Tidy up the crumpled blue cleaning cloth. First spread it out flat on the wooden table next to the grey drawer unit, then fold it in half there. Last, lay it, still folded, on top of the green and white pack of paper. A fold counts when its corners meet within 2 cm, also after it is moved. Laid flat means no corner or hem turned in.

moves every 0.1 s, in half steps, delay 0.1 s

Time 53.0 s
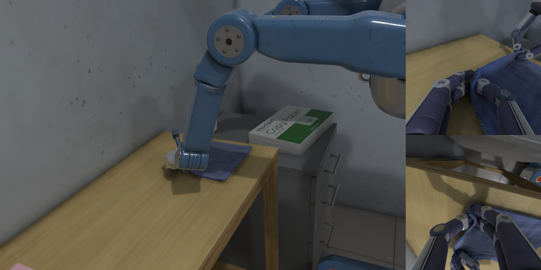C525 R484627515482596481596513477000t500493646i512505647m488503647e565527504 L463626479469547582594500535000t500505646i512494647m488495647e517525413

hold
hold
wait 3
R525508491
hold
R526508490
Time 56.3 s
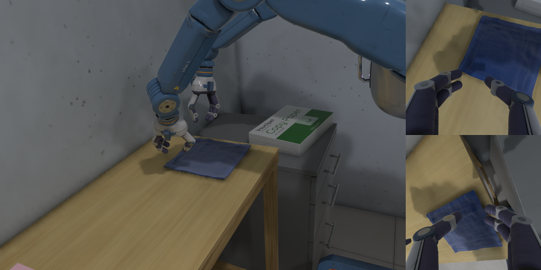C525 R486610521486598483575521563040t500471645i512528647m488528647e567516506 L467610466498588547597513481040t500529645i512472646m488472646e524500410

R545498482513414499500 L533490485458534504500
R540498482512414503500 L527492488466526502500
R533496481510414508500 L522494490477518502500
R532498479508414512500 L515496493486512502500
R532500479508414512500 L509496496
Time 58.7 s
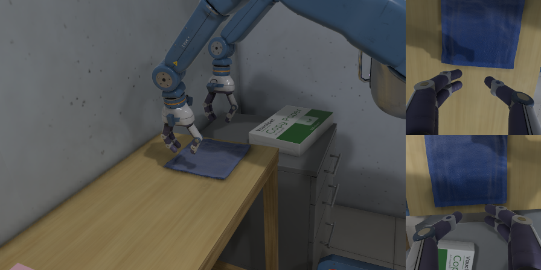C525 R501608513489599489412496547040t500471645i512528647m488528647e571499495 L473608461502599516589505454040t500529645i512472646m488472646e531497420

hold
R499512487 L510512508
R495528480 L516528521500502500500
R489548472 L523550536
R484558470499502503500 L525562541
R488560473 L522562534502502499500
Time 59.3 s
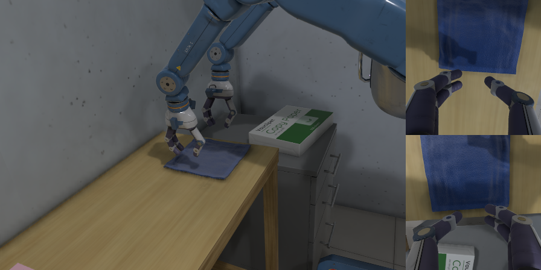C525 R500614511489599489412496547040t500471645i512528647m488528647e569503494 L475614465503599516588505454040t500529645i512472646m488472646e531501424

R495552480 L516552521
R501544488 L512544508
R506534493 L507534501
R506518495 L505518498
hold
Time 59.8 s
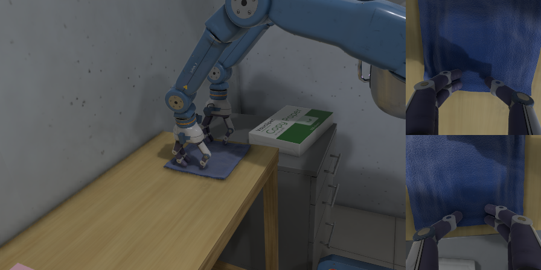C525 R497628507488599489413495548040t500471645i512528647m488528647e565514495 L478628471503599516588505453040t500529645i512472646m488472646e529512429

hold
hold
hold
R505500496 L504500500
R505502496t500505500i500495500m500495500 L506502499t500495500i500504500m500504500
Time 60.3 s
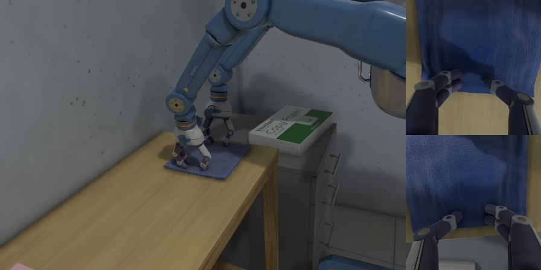C525 R497628507488599489413495548040t500471645i512528647m488528647e565514495 L478628471503599516588505453040t500529645i512472646m488472646e529512429

R505502496 L506504499
R505502496i500495500m500495500 Li500504500
Rt500505500i500495500m500495500 L504504500t500496500i500504500m500504500
R505504496t500505500i500495500m500495500 Lt500496500i500504500m500504500
Ri500495500m500495500 Lt500496500i500504500
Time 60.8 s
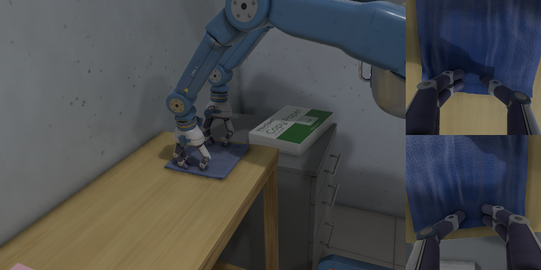C525 R497629507488599489413495548030t500476645i512523647m488523647e565515495 L478629471503599516588505453032t500524645i512476646m488476646e529513429

Rt500505500i500495500m500495500 Lt500496500i500504500m500504500
Rt500504500i500495500m500495500 Lt500496500i500504500m500504500
Rt500504500i500495500m500495500 L504504500t500496500i500504500
Rt500504500i500495500m500495500 Lt500496500i500504500m500499500
Rt500504500i500495500m500495500 Lt500496500i500504500
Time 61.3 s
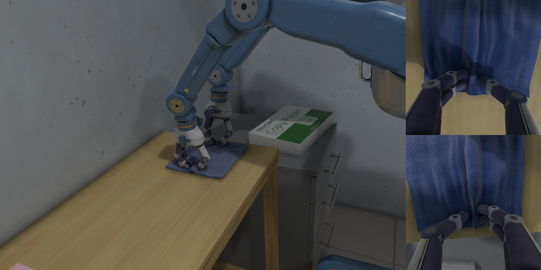C525 R497629507488599489413494548017t500482645i512516647m488518647e565515495 L478629471503599516588505453021t500519645i512482646m488480646e529513429

Rt500504500i500494500m500495500 Lt500496501i500504501
Rt500504500i500494500m500501500 L504504498t500499501i500504501
Rt500504500i500494499 Lt500502501i500505500m500498501
Rt500504500i500494499m500502500 Lt500503500i500506499
Rt500505500i500494499 Li500507499
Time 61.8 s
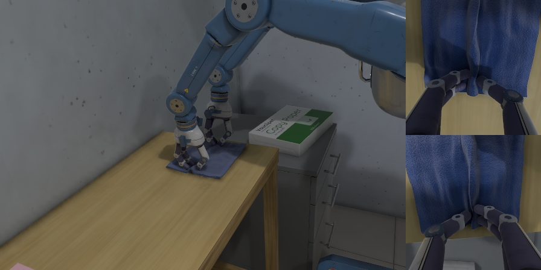C525 R497629507488599489413494548007t500488645i512509647m488515646e565515495 L478629471503599516588505453015t500515645i512487647m488479646e529513429

Rt500505500i500494500
Rt500501500i500494500 Li500505500
Rt500505498i500495498m500498500 L504506500i500505500
Rt500514494i500488494m500491498 Li500505500
Rt500522488i500482490m500485494
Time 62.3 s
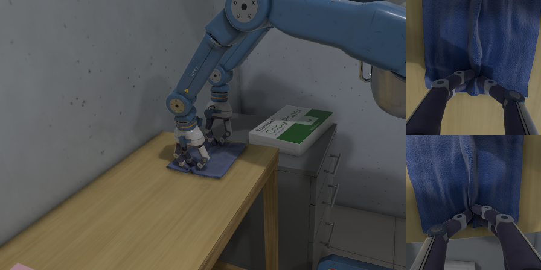C525 R497629507488599489413495548004t500489646i512506648m488515646e565515495 L478629471503599517588505453012t500516645i512494647m488479646e529513429

Rt500524487i500480489m500484493 Lt500493498i500507497m500505499
Ri500479489 L505504498t500484494i500513493m500512497
Rm500488495 Lt500478490i500517490m500517495
R505504496 Lt500480490i500518490m500514495
L504502500t500481490i500519490m500510496
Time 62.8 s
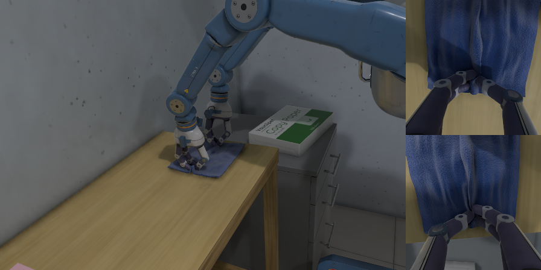C525 R497629507488599489413495548000t500492645i512506648m488509644e565515495 L478629471503599516588505453002t500511644i512496647m488488644e529513429

L504504500
hold
R505502496
hold
R505504496
hold
hold
hold
L504506498
hold
L504504500
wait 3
R501488497 L501486502499502498500
R496470500497500497500 L495468504
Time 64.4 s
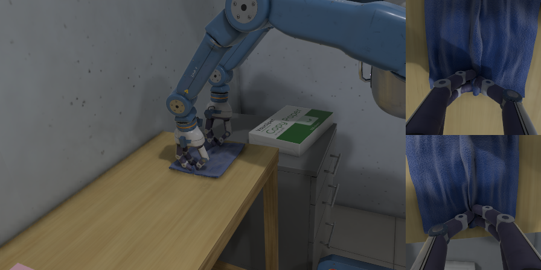C525 R497629507488599489413494548000t500492645i512506648m488509644e565515495 L478629471503599517588505453000t500511643i512496647m488491643e528513429

R490446502 L490444507498500496500
R489428505497500497500 L489428505500500496500
R489418505496498495500 L487418506500500496500
R487420506 L486420508
R480430509497500499500 L477428513
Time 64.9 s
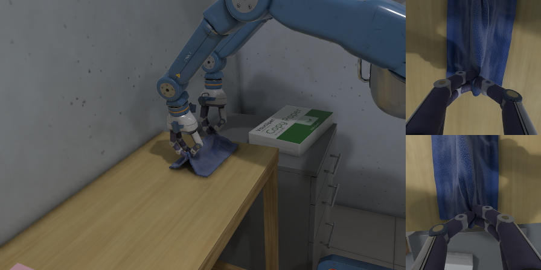C525 R494616509490599487413498549000t500493645i512506648m488508644e567510496 L475616472506599516588502453000t500510643i512496647m488491643e530507427

R473444514 L470442516503502501500
R471464518501502506500 L464462518504502505500
R468482521504502509500 L463480519506500508500
R471496519505502511500 L466494517506500513500
R480502514505502511500 L473500512506500513500
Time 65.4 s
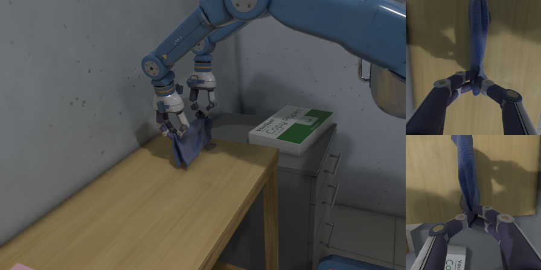C525 R485604514487598487413495550000t500493645i512506648m488508644e567511499 L465603477504598518588505453000t500510643i512496647m488491643e529508426

R502512499504500509500 L496510502504500509500
R526522484503500507500 L522520490504500505500i500520490
R543530474 L543530478
R550534471 L552536474501500502500
R550536471498498505500 L553538476502500505500
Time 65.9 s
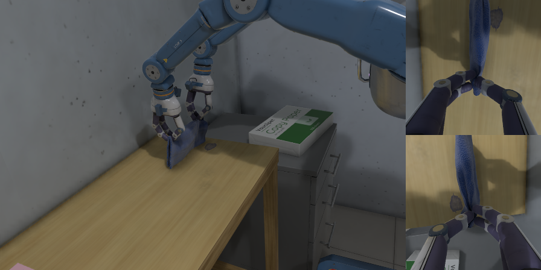C525 R483607515480598491415487550000t500493645i512507648m488508644e567509498 L463607478497598521587513453000t500510643i512496647m488491643e529507426

R552540470494498511500 L551538477505500506500
R553540467491498519500 L552540474508500512500t500481491
R555540466488500527500 L554538474509500516500
R555538471489500529500 L555536475510500517500
R551536477490500526500 L554534478508500514500t500481490i500521489m500508497
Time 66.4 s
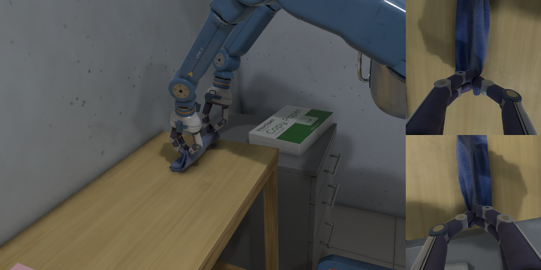C525 R495618508468594486417479551000t500493645i512507648m488508644e570502494 L475617472488596525586523455000t500510644i512496647m488491643e534500427

R543532478490500522500 L546532481508500512500
R536526482491500519500 L540528482507500510500
R531522482492498517500 L537526481509500509500
R529522482494498516500 L539524480508500507500
R526518484496500515500 L536522482506500508500
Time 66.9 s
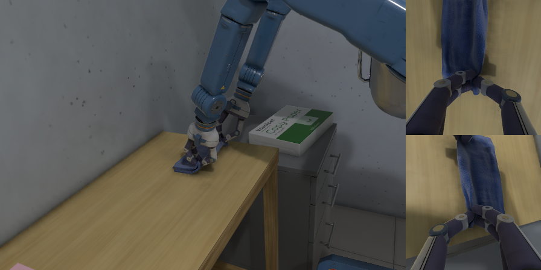C525 R504626504451584480422467553000t500493645i512507648m488508644e569503497 L484625467477592532583535457000t500509644i512495647m488491643e536499430

R521514488497500512500 L528518485504500509500
R514508492 L520512486
R508502494499500503500 L516506491
R506500495 Li500522489
hold
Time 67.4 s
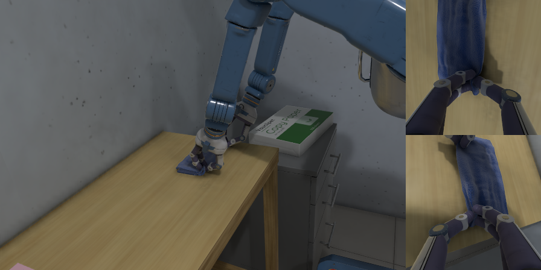C525 R506628503445580478425463554000t500493645i512507648m488508644e569505498 L486628466473590533582539458000t500509644i512495647m488491643e537500431

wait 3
Rt500514492i500485492m500494497 Lt500487493i500514492m500504498
Rt500496498i500503497m500507501 Lt500504499i500495497m500492501
Rt500480500i500516498m500518502 Lt500518502i500480499m500482503
Rt500476501i500518499m500520502 Lt500521502m500481503
Rt500480502i500520501m500519502 Lt500518502i500479501
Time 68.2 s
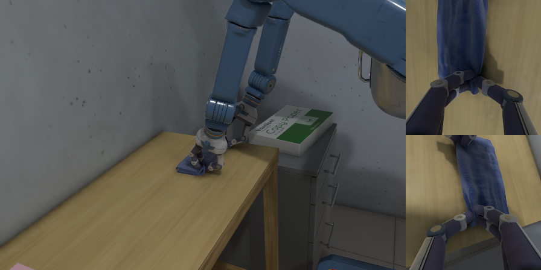C525 R506628503445581479425463554007t500488644i512510646m488514645e569505498 L486628466473590533582539458010t500514643i512490646m488484645e537500431

Rt500487502i500512501m500509501 Li500488500
Rt500488502i500506500m500502500 Lt500509501i500494500m500498500
Rt500488502 Lt500509502
Rt500487502 Lt500510502
Rt500487502m500499500 Lt500510502
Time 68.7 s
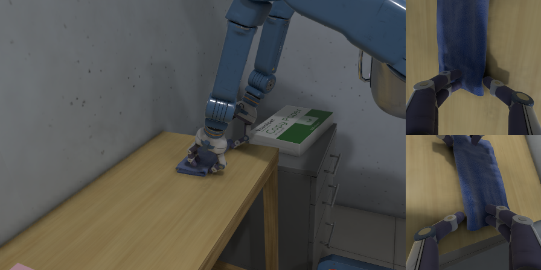C525 R506627503444580479425462554038t500474644i512529647m488530646e569505498 L486627466473590533582540458039t500526644i512471646m488471646e537500431

Rt500487502 Lt500510502
Rt500487502 Lt500511502
R516502493t500486502 L518506487
R527496492t500486503 L524500480t500512502
R530482499 L523490474t500511502
R526464510 L515478471t500509502
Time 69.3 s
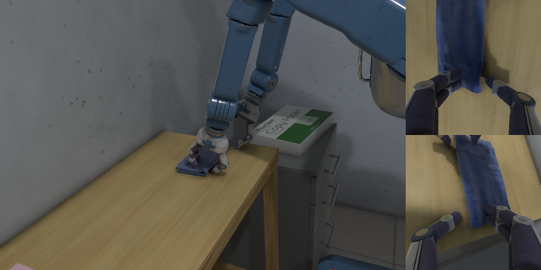C525 R509626503445580479425463554045t500467646i512529646m488529646e570503498 L487626464473590533582540458045t500533645i512471646m488471646e537498430

R519448522498506496500t500498500 L499456463t500502501
R513442529494516492500t500507499 L485438456t500494499
R506456524488532483500t500510499 L473434449500498500500t500492499
R499478513485546476500t500508499 L465442446t500493499
R495492509483554472500 L457450449
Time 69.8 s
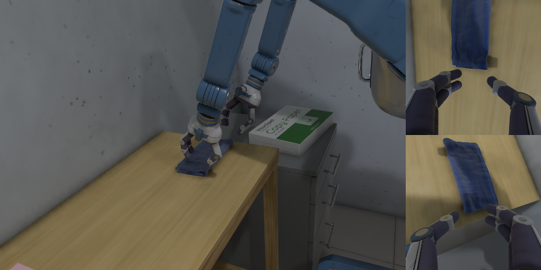C525 R511615510448584482431472567045t500467646i512529646m488529646e576493499 L482612455474591533582539459045t500533646i512471646m488471646e537488419

R494496505483556472500 L460460455
R494494507481554473500 L467464460
R497494508481554473500 L478472470499500503500
R498494510482554475500 L486480480
R495494509481556473500 L492488488
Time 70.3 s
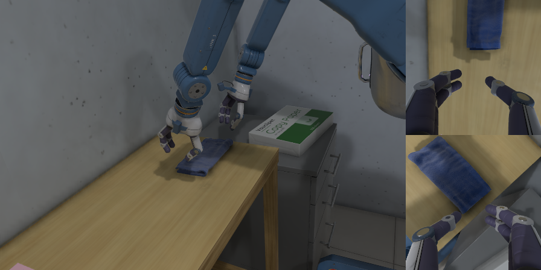C525 R508614514465593490471499596043t500470646i512529646m488529646e575493495 L470602445473590533582540459042t500530646i512471646m488471646e532482400

R492494512480560470500 L497494493
R491494515481564467500 L503500497
R492494517482564469500
R494494516482558471500
R496494511485548476500
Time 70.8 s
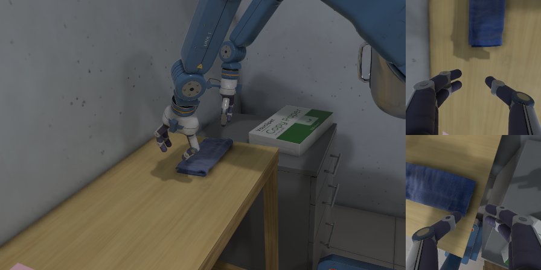C525 R505613518483598488521516597043t500470646i512529646m488529646e573497499 L469601444473590533582540459042t500530646i512471646m488471646e532482398

R499494507488536483500
R499496503491526489500
R502496499495516494500
hold
hold
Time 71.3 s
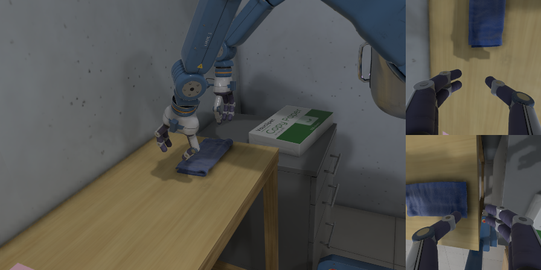C525 R504612520492598483547519587043t500470646i512529646m488529646e572502503 L469601444473590533582540459042t500530646i512471646m488471646e532482399

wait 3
R502498495
hold
hold
R503496497
hold
R502498495
R495504480503498497500
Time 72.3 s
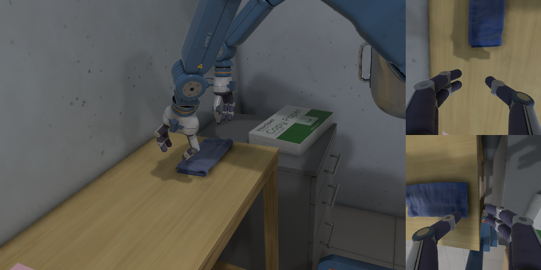C525 R504612520491598483546519587043t500470646i512529646m488529646e572502503 L470601444473590533582540459042t500530646i512471646m488471646e532482399

R485514461510498493500
R471524436517498488500
R459534420522498486500
R466540430518498487500
R481544449514498492500
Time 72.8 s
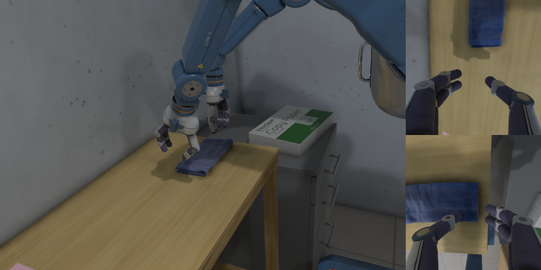C525 R498617510500600494546505588043t500470646i512529646m488529646e566511493 L470601444473590533582540459042t500530646i512471646m488471646e532482399

R497542475
R508536488502498499500
R509522496
hold
hold
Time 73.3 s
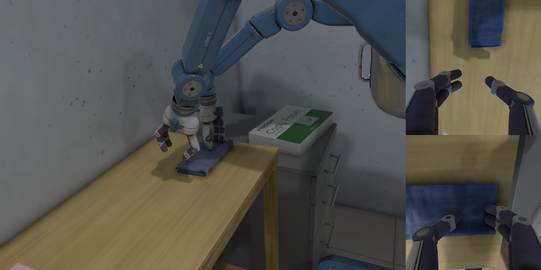C525 R494628504505600501545497589042t500470646i512529646m488529646e563524490 L470601444473590533582540459042t500530646i512471646m488471646e532482399

hold
hold
R513502494
R513504494
R515506493
R515506493t500505500i500496500m500496500
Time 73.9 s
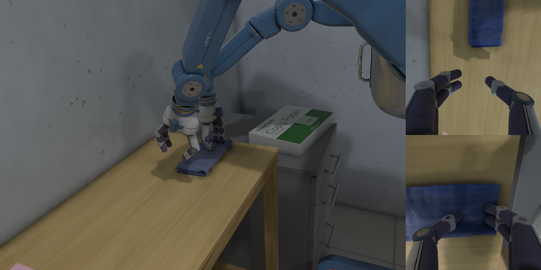C525 R494628504504600501545498589042t500470645i512529646m488529646e563524490 L470601444473590533582540459042t500530646i512471646m488471646e532482399

hold
Rt500505500i500495500m500495500
Rt500505500i500496500m500495500
R513506494t500505500i500496500
Rt500505500i500496500m500496500
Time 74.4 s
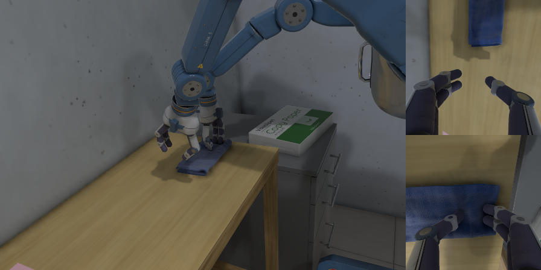C525 R494628504503600501545498589033t500474645i512525646m488525646e563524490 L470601444473590533582540459042t500530646i512471646m488471646e532482399

Rt500505500i500496500m500496500
Rt500505500i500496500m500496500
Rt500505500i500496500m500496500
Rt500505500i500501500m500496500
Rt500505500m500496500
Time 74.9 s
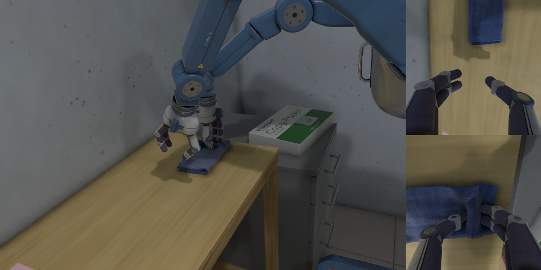C525 R494628504503600501545498589022t500481645i512521646m488520646e563525490 L470601444473590533582540459042t500530646i512471646m488471646e532482399

Rt500505500m500495500
Rt500505500m500501500
Rt500505500
R517506494t500505500
Rt500506500
